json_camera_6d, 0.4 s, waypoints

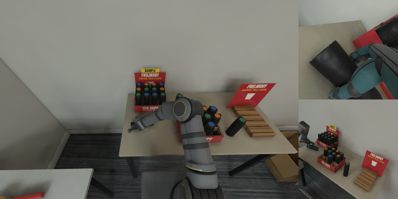R -74 182 880, 5 65 76, -25 -73 64, 65, tips 13 0 104, 18 78 106, 3 78 106. Base. Camera 1542, 0 -70 -71
{"arm": {"position": [-0.074, 0.182, 0.880], "rotation": [-0.968, 0.217, -0.124, -0.245, -0.732, 0.636], "gripper": 0.065, "thumb": [0.013, 0.000, 0.104], "index": [0.018, 0.078, 0.106], "middle": [0.003, 0.078, 0.106]}, "base": [0.000, 0.000, 0.000]}

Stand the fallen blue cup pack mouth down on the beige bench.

{"arm": {"position": [-0.021, 0.174, 0.888], "rotation": [-0.866, -0.093, -0.491, -0.241, -0.783, 0.574], "gripper": 0.065, "thumb": [0.013, 0.001, 0.105], "index": [0.018, 0.079, 0.105], "middle": [0.003, 0.078, 0.106]}, "base": [0.000, 0.000, 0.000]}
